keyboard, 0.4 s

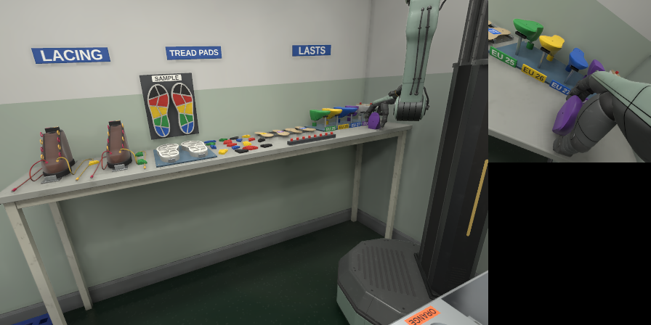R 730 249 1382, -16 98 13, -29 -17 94, 79, tips 18 5 148, 30 103 150, 8 103 150, -13 48 80. Base. Camera 1111, -2 31 95, 100 7 0

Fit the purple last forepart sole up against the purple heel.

> a4 r17 s3 i8 e3 l24 x4 thumb 0 1 0
